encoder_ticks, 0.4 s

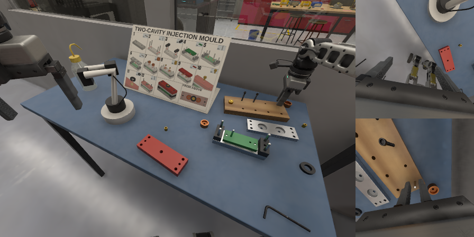R joints 91 43 -106 37 -77 82 -67, 558 -469 885, -1 0 -100, 86 -51 -1, 21. L joints 120 62 -95 118 -67 103 -111, 349 250 1071, 0 0 -100, 20 -98 0, 110. Torso joints 379. Base. Camera 121 -5 1254, 70 -5 -71, -6 -100 0
3087,2542,836,2469,1174,2980,1287,21,3415,2758,968,3394,1285,3215,787,110,379,0,0,2048

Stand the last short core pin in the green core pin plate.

3087,2542,836,2469,1174,2980,1287,0,3415,2758,968,3394,1285,3215,787,110,379,0,0,2048
